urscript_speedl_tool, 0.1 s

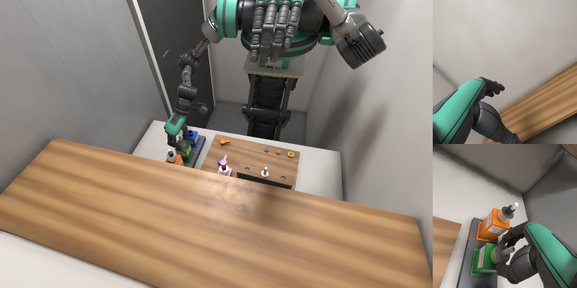R -209 717 584, 0 100 0, -65 0 -76, 28, tips 13 25 124, 24 69 125, 6 67 124, -10 43 56, -22 42 51. L 70 230 395, -14 87 -48, 24 50 83, 96, tips 15 12 123, 21 -106 124, 4 -106 125, -13 -107 122, -28 -104 102. Base. Camera 855, -6 78 62, 100 8 0

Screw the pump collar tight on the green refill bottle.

speedl(in_tool([0.000, -0.002, 0.009, -0.01, -0.08, 0.43]), a=5) # right
rq_move(226) # right
set_thumb([0.015, 0.110, -0.059]) # right
set_index([-0.001, -0.063, -0.027]) # right
set_middle([-0.003, -0.052, -0.013]) # right
set_ring([0.000, 0.000, 0.000]) # right
set_little([0.000, 0.000, 0.000]) # right
speedl(in_tool([0.000, 0.000, 0.000, 0.00, 0.00, 0.00]), a=5) # left
rq_move(0) # left
set_thumb([0.000, 0.000, 0.000]) # left
set_index([0.000, 0.000, 0.000]) # left
set_middle([0.000, 0.000, 0.000]) # left
set_ring([0.000, 0.000, 0.000]) # left
set_little([0.000, 0.000, 0.000]) # left
set_base([0.000, 0.000, 0.00])
